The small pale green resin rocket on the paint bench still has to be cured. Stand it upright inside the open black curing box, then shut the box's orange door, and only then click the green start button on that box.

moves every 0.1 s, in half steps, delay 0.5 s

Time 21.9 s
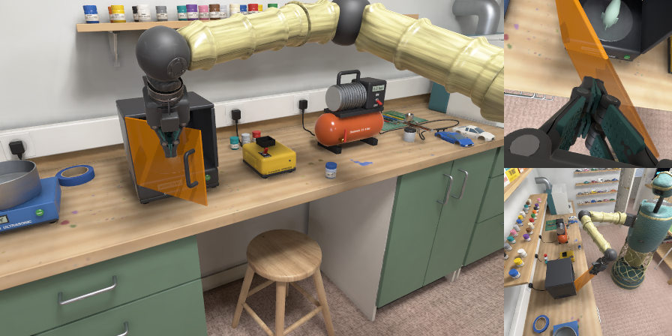C524 R456565430482586548594501535000e564505477

R495498555502496502500
R493498535
R495498521502498500500
R497498510
R499498506
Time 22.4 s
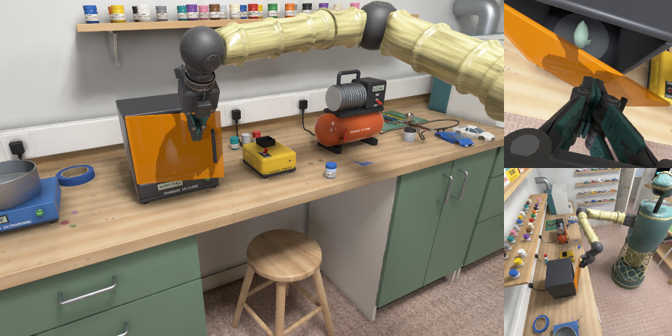C524 R462566455478585548590500543000e581510487

R499498504
R499500504
R499500504
R499498504
R498498502
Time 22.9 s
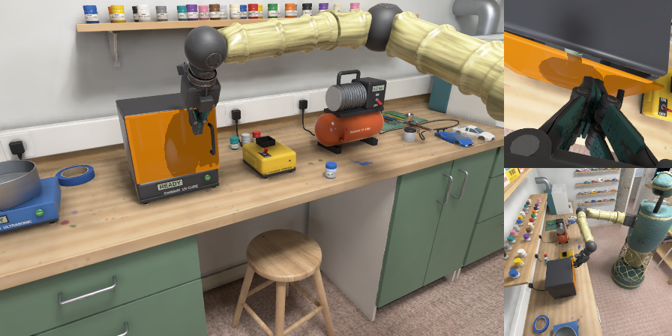C524 R461565463476584549590500544000e583510488

hold
hold
R510512483502498502500
R523528463505498503500
R532556455506500503500
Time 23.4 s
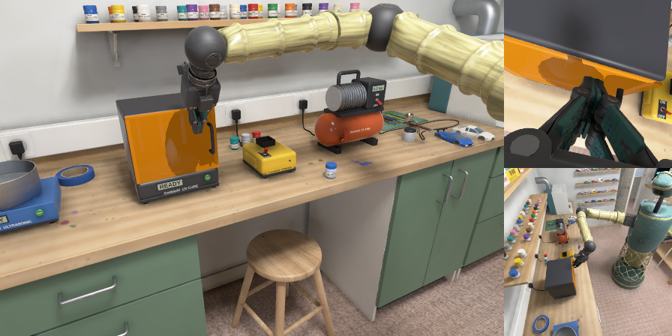C524 R461565464476584549590500544000e583510488

R533578461506500503500
R527598478506500503500e499540508
R521604493506500503500e497548508
R517606504506500503500
R513604508506500503500
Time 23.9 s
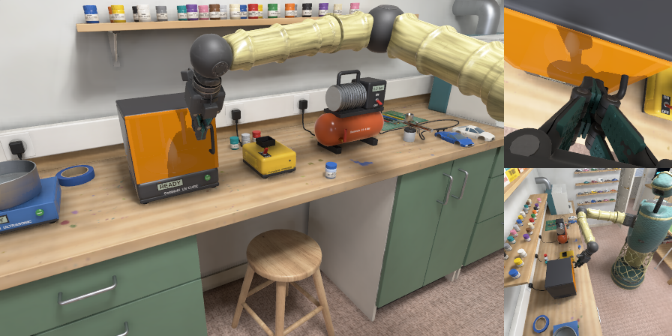C524 R465572458474582551589500545000e584512489

R506594517
R500580528504500501500
R491548538
R483518539
R484500532
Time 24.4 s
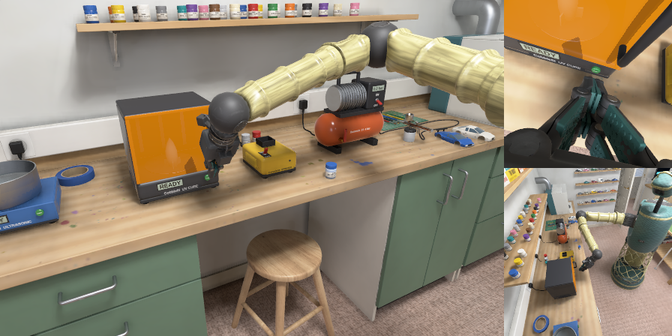C524 R471600457472578556589500545000e583523490

R489498522
R492498515
R494498513
hold
hold
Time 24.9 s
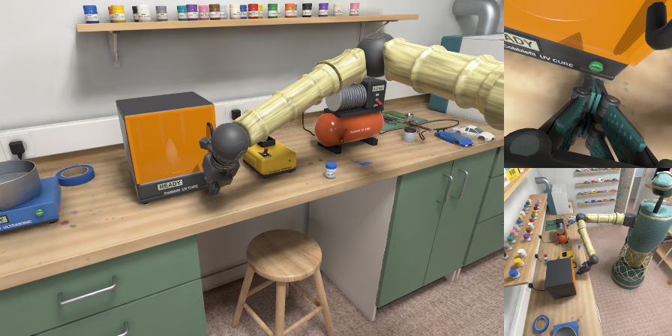C524 R468611466471577557589500545000e582527491

R508496483500500500497
R519494461498500500514
R530484437496500499500
R538474422494502497540
R536456422494500497537e500486498
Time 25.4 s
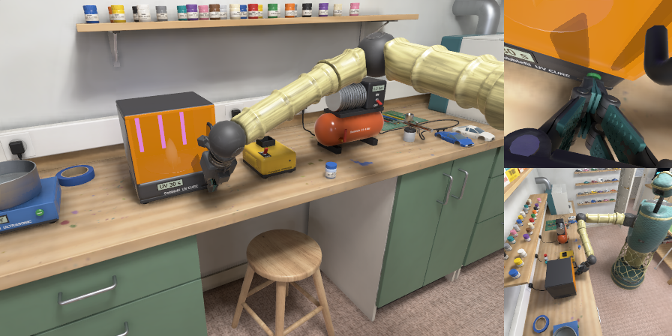C524 R467611468471577557589499545000e583527491

R533440431491500495540e506480499
R530430439491500495540e504476497
R525430448491500495540
R517446461
R511464476495500497500
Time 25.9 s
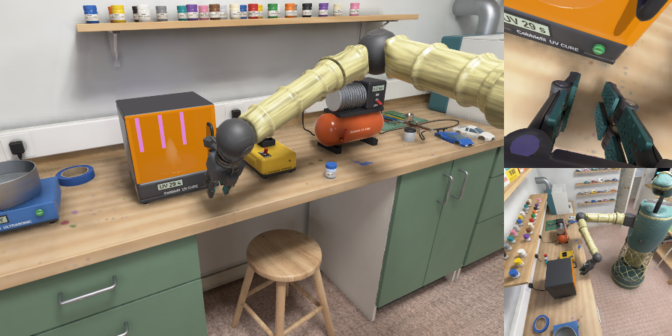C524 R475605452472579554589500545056e583525491

R506484487
R501494496
hold
hold
hold
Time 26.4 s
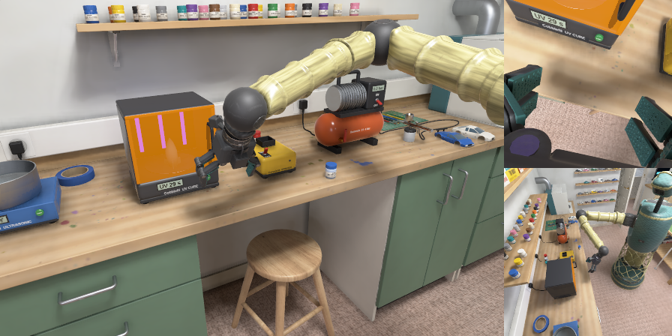C524 R481590441475583549589500545112e584519490

hold
hold
hold
hold
hold
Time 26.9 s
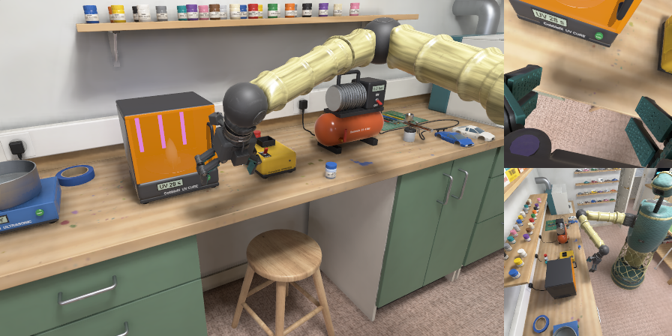C524 R481590440475584549589500545112e584518490

hold
hold
hold
hold
hold
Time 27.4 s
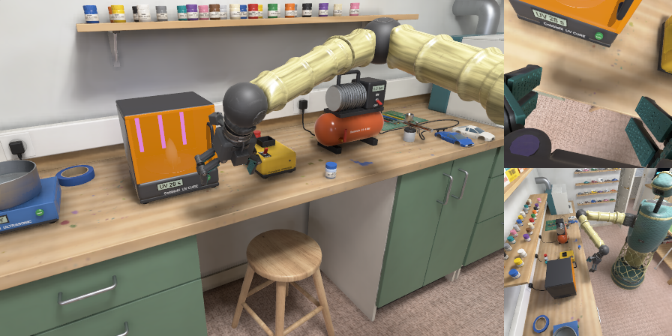C524 R481590440475584549589500545112e584518490

hold
hold
hold
hold
hold
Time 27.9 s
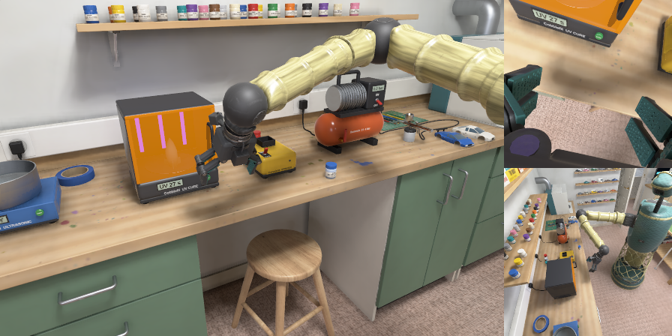C524 R481590440475584549589500545112e584518490

done
